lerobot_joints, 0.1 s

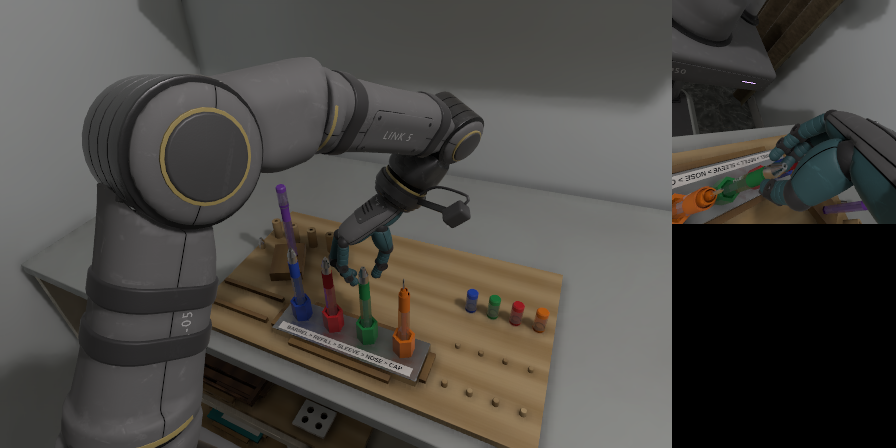R joints -5 23 -23 93 30 97 -148, 401 -23 958, 0 0 -100, -56 83 0, 18, tips 13 24 104, 21 55 105, 5 54 105. Torso joints 492. Base. Camera 23 -215 1354, 69 42 -59, 46 -89 -9
{"j1.pos": -4.6, "j2.pos": 22.8, "j3.pos": -23.1, "j4.pos": 93.2, "j5.pos": 29.9, "j6.pos": 97.0, "j7.pos": -148.1, "grip.pos": 23, "thumb_x.pos": 12.8, "thumb_y.pos": 23.7, "thumb_z.pos": 104.1, "index_x.pos": 20.5, "index_y.pos": 54.7, "index_z.pos": 105.3, "middle_x.pos": 5.2, "middle_y.pos": 54.2, "middle_z.pos": 104.9, "t1.pos": 492.3, "forward.pos": 0.0, "left.pos": 0.0, "turn_left.pos": 0.0}

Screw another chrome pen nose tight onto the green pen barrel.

{"j1.pos": -6.0, "j2.pos": 26.7, "j3.pos": -17.9, "j4.pos": 86.8, "j5.pos": 17.4, "j6.pos": 103.5, "j7.pos": -166.4, "grip.pos": 23, "thumb_x.pos": 12.9, "thumb_y.pos": 24.0, "thumb_z.pos": 104.6, "index_x.pos": 20.5, "index_y.pos": 54.8, "index_z.pos": 105.3, "middle_x.pos": 5.2, "middle_y.pos": 54.3, "middle_z.pos": 104.9, "t1.pos": 492.3, "forward.pos": 0.0, "left.pos": 0.0, "turn_left.pos": 0.0}
